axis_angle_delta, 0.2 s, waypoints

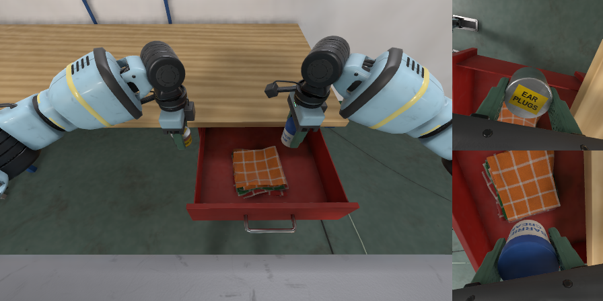R 530 -183 877, 0 1 -100, 100 2 0, 58. L 528 121 868, -1 0 -100, 100 0 -1, 52. Base. Head 0 55. Camera 195 0 1276, 57 0 -82, 0 -100 0

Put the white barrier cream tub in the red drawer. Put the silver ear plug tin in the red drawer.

right position: 0.0 0.0 0.0; gripper: 5.5
left position: 0.0 0.0 0.0; rotation: 0.59 -0.25 0.77 0.2; gripper: 4.8
base: -0.3 -2.0 0.0
